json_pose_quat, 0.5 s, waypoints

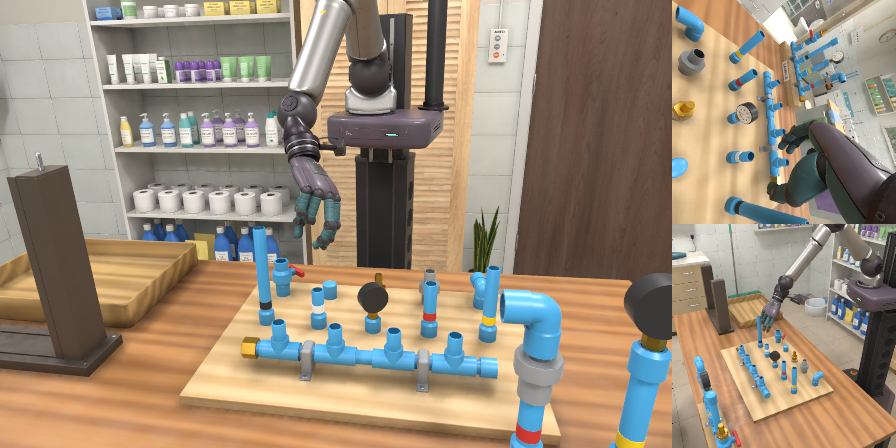R 646 69 929, 32 -19 -93, 50 87 0, 50, tips 15 14 124, 24 78 125, 6 80 125, -10 40 67, -21 39 60. Base. Camera 1358 402 1243, -87 -35 -35, -36 93 -3
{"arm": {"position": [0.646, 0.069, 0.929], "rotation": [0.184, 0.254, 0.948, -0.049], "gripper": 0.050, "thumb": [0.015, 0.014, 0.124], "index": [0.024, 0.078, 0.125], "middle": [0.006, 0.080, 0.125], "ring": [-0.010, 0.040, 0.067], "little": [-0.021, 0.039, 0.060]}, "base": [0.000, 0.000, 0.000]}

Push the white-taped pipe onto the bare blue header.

{"arm": {"position": [0.658, 0.089, 0.857], "rotation": [0.183, 0.331, 0.923, -0.067], "gripper": 0.033, "thumb": [0.015, 0.020, 0.124], "index": [0.024, 0.074, 0.125], "middle": [0.006, 0.075, 0.125], "ring": [-0.010, 0.040, 0.066], "little": [-0.021, 0.038, 0.060]}, "base": [-0.001, 0.000, 0.000]}
